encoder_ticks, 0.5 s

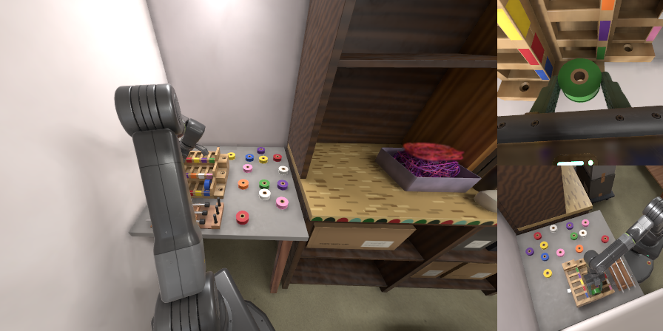R joints 19 41 66 36 62 90, 665 -137 129, 40 42 -82, -81 58 -10, 55. Torso joints 469. Base. Camera -96 -50 619, 66 -45 -60, -56 -83 0
2260,2510,2804,2463,2748,3076,55,469,0,0,2048

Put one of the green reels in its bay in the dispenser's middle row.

2262,2525,2808,2470,2735,3062,50,469,0,0,2048
